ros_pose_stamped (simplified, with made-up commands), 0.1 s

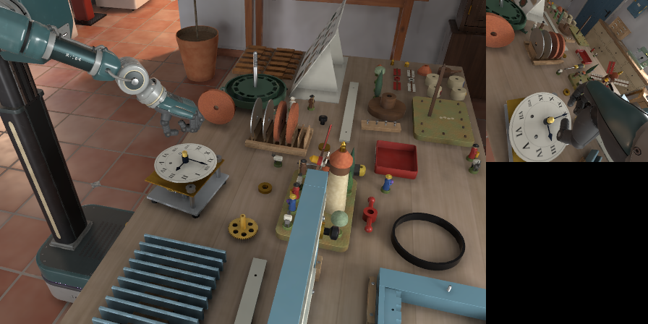R 579 -188 999, 1 -1 -100, 83 56 0, 14, tips 17 26 106, 17 68 108, 6 44 74, -10 40 66, -22 39 60. Base. Camera 968 -1025 1622, -21 76 -62, 97 25 -2
pose: {position: {x: 0.5785, y: -0.1878, z: 0.9988}, orientation: {x: 0.471, y: 0.882, z: -0.002, w: 0.006}}
gripper: {position: 0.0142}
thumb: {thumb_x: 0.0169, thumb_y: 0.0265, thumb_z: 0.1063}
index: {index_x: 0.0174, index_y: 0.0677, index_z: 0.1079}
middle: {middle_x: 0.0060, middle_y: 0.0437, middle_z: 0.0742}
ring: {ring_x: -0.0099, ring_y: 0.0399, ring_z: 0.0660}
little: {little_x: -0.0216, little_y: 0.0392, little_z: 0.0596}
base: {forward: 0.0000, left: 0.0000, turn_left: 0.000}

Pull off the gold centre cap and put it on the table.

pose: {position: {x: 0.5780, y: -0.1884, z: 0.9955}, orientation: {x: 0.471, y: 0.882, z: -0.002, w: 0.005}}
gripper: {position: 0.0141}
thumb: {thumb_x: 0.0170, thumb_y: 0.0268, thumb_z: 0.1063}
index: {index_x: 0.0169, index_y: 0.0675, index_z: 0.1071}
middle: {middle_x: 0.0060, middle_y: 0.0434, middle_z: 0.0740}
ring: {ring_x: -0.0100, ring_y: 0.0400, ring_z: 0.0661}
little: {little_x: -0.0214, little_y: 0.0392, little_z: 0.0597}
